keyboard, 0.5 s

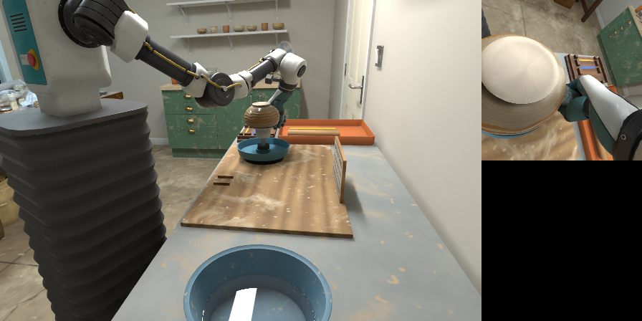R 129 297 1119, 14 98 -16, -59 21 78, 0, tips 16 47 120, 23 59 125, 4 56 124, -12 52 121, -27 55 109. Base. Camera 412, -2 36 93, 100 5 0

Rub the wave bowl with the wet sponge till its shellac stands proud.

> d15 s18 i1 e4
